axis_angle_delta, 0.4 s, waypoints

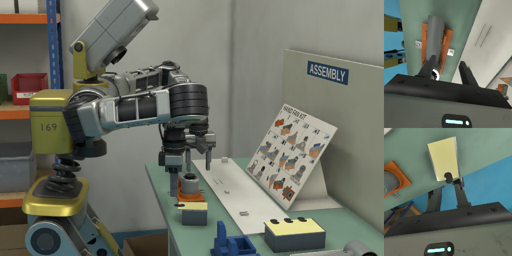R 283 -89 96, 0 1 -100, -8 -100 0, 32. L 373 154 88, 1 0 -100, 99 15 1, 56. Base. Camera 238 -1469 604, 7 97 -23, 100 -7 1

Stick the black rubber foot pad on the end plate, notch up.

right position: 0.0 0.0 0.0
left position: -4.2 -0.4 0.1; rotation: -0.23 0.36 -0.91 0.9
base: 0.0 0.0 0.0
